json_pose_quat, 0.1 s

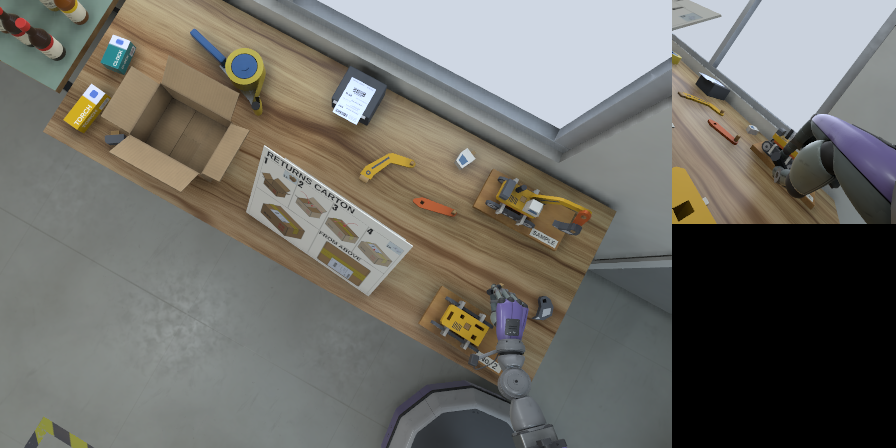R 603 363 131, 51 24 -83, 80 23 56, 0, tips 13 38 122, 16 62 122, 7 33 70, -8 29 64, -17 31 57. Base. Camera 479 757 1416, 10 4 -99, 40 -92 1
{"arm": {"position": [0.603, 0.363, 0.131], "rotation": [0.140, 0.564, 0.772, 0.258], "gripper": 0.000, "thumb": [0.013, 0.038, 0.122], "index": [0.016, 0.062, 0.122], "middle": [0.007, 0.033, 0.070], "ring": [-0.008, 0.029, 0.064], "little": [-0.017, 0.031, 0.057]}, "base": [0.000, 0.000, 0.000]}

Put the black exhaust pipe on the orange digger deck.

{"arm": {"position": [0.587, 0.369, 0.141], "rotation": [0.101, 0.647, 0.696, 0.293], "thumb": [0.015, 0.049, 0.118], "index": [0.018, 0.051, 0.119], "ring": [-0.008, 0.030, 0.063]}}
